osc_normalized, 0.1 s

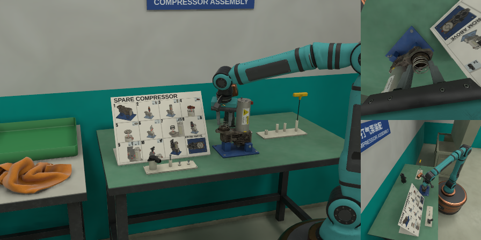R 538 280 887, 19 -17 -97, 64 77 0, 40. Camera -814 1163 1444, 85 -42 -32, -44 -90 0

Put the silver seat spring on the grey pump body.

[0.000, 0.000, 0.000, 0.000, 0.000, 0.000, 1.00]
